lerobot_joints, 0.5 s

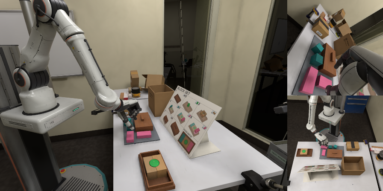R joints -1 33 124 -81 -60 18, 519 197 860, 32 24 -92, -18 96 19, 42, tips 21 23 177, 22 110 178, 9 61 106, -14 57 94, -30 55 85. Torso joints 578. Camera 836 -483 1295, -32 89 -34, 94 33 -4
{"j1.pos": -1.1, "j2.pos": 32.8, "j3.pos": 124.4, "j4.pos": -80.7, "j5.pos": -59.6, "j6.pos": 18.4, "grip.pos": 31, "thumb_x.pos": 21.4, "thumb_y.pos": 22.7, "thumb_z.pos": 176.7, "index_x.pos": 21.6, "index_y.pos": 110.0, "index_z.pos": 177.7, "middle_x.pos": 8.8, "middle_y.pos": 61.4, "middle_z.pos": 105.9, "ring_x.pos": -14.2, "ring_y.pos": 57.0, "ring_z.pos": 93.9, "little_x.pos": -29.9, "little_y.pos": 55.4, "little_z.pos": 84.7, "t1.pos": 578.4}

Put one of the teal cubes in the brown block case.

{"j1.pos": -15.2, "j2.pos": 27.0, "j3.pos": 138.8, "j4.pos": -57.5, "j5.pos": -55.0, "j6.pos": 11.2, "grip.pos": 30, "thumb_x.pos": 21.4, "thumb_y.pos": 22.9, "thumb_z.pos": 176.8, "index_x.pos": 21.3, "index_y.pos": 110.0, "index_z.pos": 177.2, "middle_x.pos": 8.8, "middle_y.pos": 61.4, "middle_z.pos": 106.1, "ring_x.pos": -14.9, "ring_y.pos": 57.1, "ring_z.pos": 94.0, "little_x.pos": -29.4, "little_y.pos": 55.4, "little_z.pos": 84.8, "t1.pos": 578.4}
